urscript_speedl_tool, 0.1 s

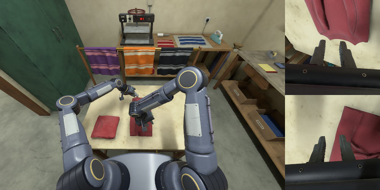R 51 692 320, 40 92 6, -88 40 -28, 26. L -57 699 576, 58 80 14, -79 52 33, 27. Base. Head 0 50. Camera 1600, 0 77 64, 100 0 0

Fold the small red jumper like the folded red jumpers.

speedl(in_tool([-0.056, -0.077, -0.003, -0.46, -0.12, -0.38]), a=5) # right
rq_move(187) # right
speedl(in_tool([0.002, 0.034, -0.045, -0.20, 0.30, 0.47]), a=5) # left
rq_move(186) # left
set_base([0.000, 0.000, 0.00])
set_head([0.00, 0.00])
